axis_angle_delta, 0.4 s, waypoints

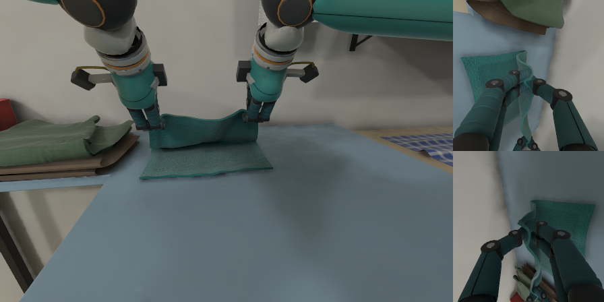R 615 -130 883, 70 -1 -71, -71 1 -70, 0, tips 0 -7 145, 12 3 147, -12 3 147. L 611 65 879, 70 -3 -71, 71 -1 70, 0, tips 0 4 146, 12 -4 147, -12 -4 147. Base. Head -8 23. Camera 192 -14 980, 91 -14 -39, -15 -99 0

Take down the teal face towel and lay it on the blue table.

right position: -1.9 -0.3 -2.1; rotation: 0.01 1.00 0.01 2.8; thumb: 0.0 2.8 -1.7; index: 0.0 -2.4 -1.4; middle: 0.0 -2.3 -1.4
left position: -1.9 -0.2 -2.0; rotation: -0.01 1.00 0.00 2.9; thumb: 0.0 -2.9 -2.0; index: 0.0 2.3 -1.4; middle: 0.0 2.3 -1.3
base: 0.0 0.0 0.0
